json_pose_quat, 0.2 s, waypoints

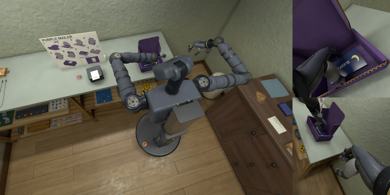R 421 -396 973, 14 10 -99, 81 56 17, 37, tips 15 21 124, 21 73 126, 4 73 125, -13 73 121, -28 75 109. L 535 -61 819, 0 0 -100, -100 2 0, 82, tips 15 2 124, 23 -95 125, 6 -95 125, -10 -41 61, -22 -40 55. Base. Camera -246 264 1810, 41 -16 -90, -32 -95 2
{"right": {"position": [0.421, -0.396, 0.973], "rotation": [0.037, 0.463, 0.883, 0.076], "gripper": 0.037, "thumb": [0.015, 0.021, 0.124], "index": [0.021, 0.073, 0.126], "middle": [0.004, 0.073, 0.125], "ring": [-0.013, 0.073, 0.121], "little": [-0.028, 0.075, 0.109]}, "left": {"position": [0.535, -0.061, 0.819], "rotation": [0.000, 0.701, -0.713, 0.001], "gripper": 0.082, "thumb": [0.015, 0.002, 0.124], "index": [0.023, -0.095, 0.125], "middle": [0.006, -0.095, 0.125], "ring": [-0.010, -0.041, 0.061], "little": [-0.022, -0.040, 0.055]}, "base": [0.000, 0.000, 0.000]}

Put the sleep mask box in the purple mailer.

{"right": {"position": [0.421, -0.396, 0.972], "rotation": [0.035, 0.463, 0.882, 0.075]}, "left": {"position": [0.535, -0.061, 0.820], "rotation": [-0.013, 0.701, -0.713, 0.010], "index": [0.024, -0.096, 0.125], "middle": [0.006, -0.096, 0.125], "ring": [-0.010, -0.041, 0.065], "little": [-0.022, -0.040, 0.058]}}
